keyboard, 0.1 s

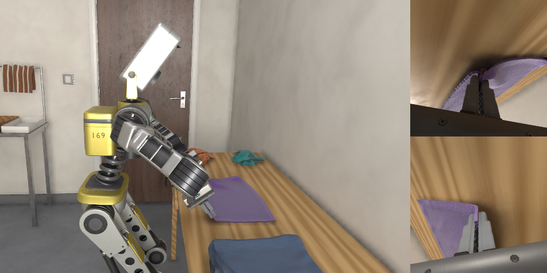R 54 561 1057, 57 82 9, -81 58 -13, 3. L -5 558 1428, 62 73 -29, 77 -51 38, 3. Base. Camera 1363, 1 24 97, 100 -5 0

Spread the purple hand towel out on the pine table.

R> a4 f3 s1 x2 L> a3 f2 x2
